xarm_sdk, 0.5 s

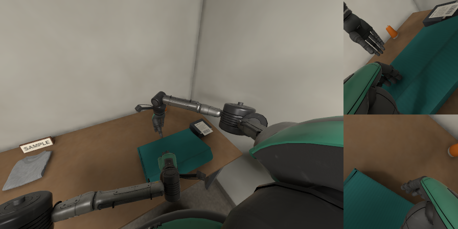R 501 -157 164, -53 6 -85, 85 -3 -53, 96, tips 15 -12 123, 21 106 124, 4 106 125, -12 107 121, -27 103 103. L 301 -141 132, 13 -4 -99, -94 31 -14, 75, tips 15 -3 124, 21 -92 126, 4 -92 125, -13 -93 122, -28 -94 107. Base. Head -26 41. Camera 78 -37 689, 67 -33 -66, -43 -90 0
right.set_servo_cartesian([501.2, -156.9, 164.3, -148.0, -2.1, 86.6])
right.set_gripper_position(850)
right.move_thumb(14.8, -12.1, 122.9)
right.move_index(21.2, 105.5, 124.3)
right.move_middle(4.4, 106.1, 125.5)
right.move_ring(-12.5, 107.1, 121.4)
right.move_little(-27.4, 103.0, 103.0)
left.set_servo_cartesian([301.4, -141.5, 131.9, -172.0, 0.4, -108.2])
left.set_gripper_position(660)
left.move_thumb(15.1, -2.6, 124.5)
left.move_index(20.8, -92.2, 125.6)
left.move_middle(3.9, -92.2, 125.1)
left.move_ring(-12.5, -92.6, 121.7)
left.move_little(-27.7, -94.4, 107.3)
base.move(0.0, 0.0, 0.0)
head.move(-25.7, 41.2)

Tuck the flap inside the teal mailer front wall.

right.set_servo_cartesian([506.9, -131.4, 124.0, -148.0, 0.1, 89.0])
right.move_thumb(14.8, -12.4, 123.5)
right.move_index(21.1, 105.5, 124.4)
right.move_middle(4.3, 106.3, 125.4)
right.move_ring(-12.4, 106.4, 121.3)
right.move_little(-27.6, 103.3, 102.9)
left.set_servo_cartesian([301.3, -141.5, 131.5, -172.1, 0.4, -108.2])
left.move_thumb(15.1, -3.0, 124.5)
left.move_index(20.8, -91.3, 125.8)
left.move_middle(3.9, -91.5, 125.1)
left.move_ring(-12.5, -92.4, 121.7)
left.move_little(-27.8, -94.0, 107.5)
base.move(0.0, -0.1, 0.0)
